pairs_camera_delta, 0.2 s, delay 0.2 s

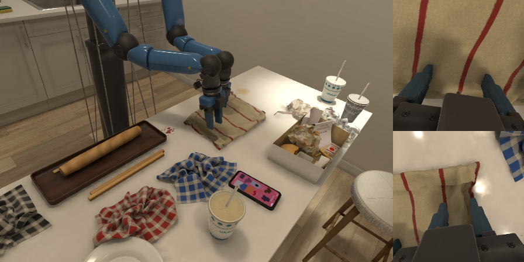R 68 -31 971, 10 83 54, -68 46 -58, 41. L 92 -104 1143, -9 78 62, -68 41 -61, 90. Base. Camera 1560, 9 -77 -63

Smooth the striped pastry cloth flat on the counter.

R: position x=+1 y=+0 z=+0 rotation rx=+0.1 ry=+0.0 rz=+0.0 | L: position x=-6 y=-2 z=+6 rotation rx=-0.1 ry=-0.3 rz=+0.2 grip=+1 | base forward=+0 left=+0 turn_left=+0.0
